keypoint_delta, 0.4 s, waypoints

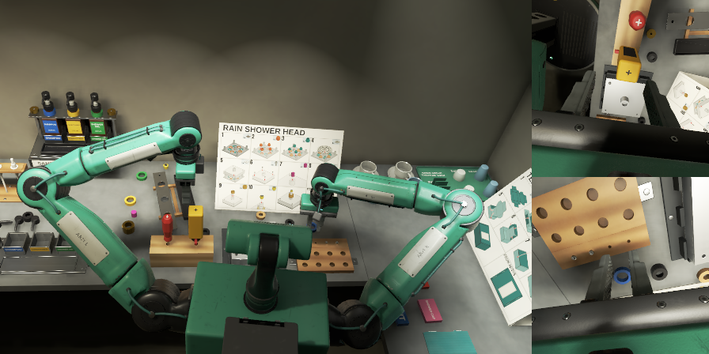R 263 1189 1043, 0 100 0, -100 0 5, 21. L -121 982 961, 0 100 0, -8 0 100, 58. Base. Camera 1306, 6 69 72, 100 -9 0

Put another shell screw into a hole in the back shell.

R558558519500499502500499502 L501500500 B500500500
